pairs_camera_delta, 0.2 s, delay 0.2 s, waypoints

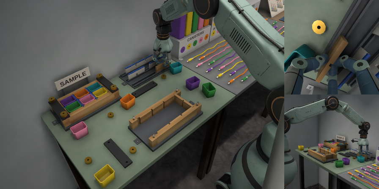R 105 -157 1174, 5 74 67, -64 -49 59, 4, tips 0 -14 146, 5 6 143, -5 6 143. Base. Camera 1496, -5 -74 -67

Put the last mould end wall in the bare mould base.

position x=+0 y=-8 z=-7 rotation rx=-0.1 ry=-0.1 rz=-0.3 grip=+23 thumb thumb_x=+0 thumb_y=+30 thumb_z=-20 index index_x=-26 index_y=-18 index_z=-26 middle middle_x=+27 middle_y=-19 middle_z=-26 | base forward=+0 left=+0 turn_left=+0.0
